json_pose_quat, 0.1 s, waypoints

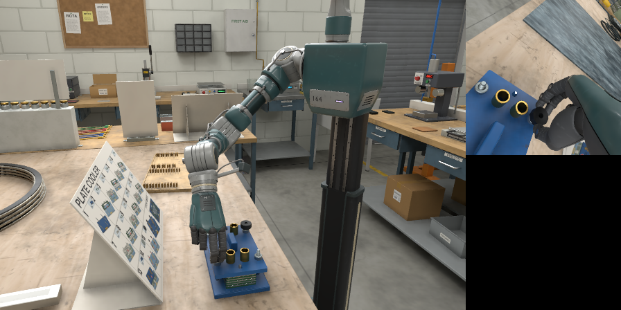R 611 41 89, 0 0 -100, 56 83 0, 20, tips 13 32 123, 24 68 125, 6 65 124, -10 40 62, -21 39 56. Base. Camera 1042 529 545, -67 -67 -32, -71 71 0
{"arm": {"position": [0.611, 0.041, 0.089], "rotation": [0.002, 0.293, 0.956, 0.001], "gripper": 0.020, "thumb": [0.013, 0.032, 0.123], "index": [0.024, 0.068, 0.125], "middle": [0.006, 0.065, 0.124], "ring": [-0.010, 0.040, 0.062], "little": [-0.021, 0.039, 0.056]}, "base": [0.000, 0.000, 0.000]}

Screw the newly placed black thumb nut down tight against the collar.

{"arm": {"position": [0.609, 0.043, 0.090], "rotation": [0.001, 0.580, 0.815, 0.001], "gripper": 0.006, "thumb": [0.018, 0.051, 0.116], "index": [0.022, 0.055, 0.122], "middle": [0.006, 0.056, 0.121], "ring": [-0.010, 0.040, 0.059], "little": [-0.021, 0.039, 0.053]}}
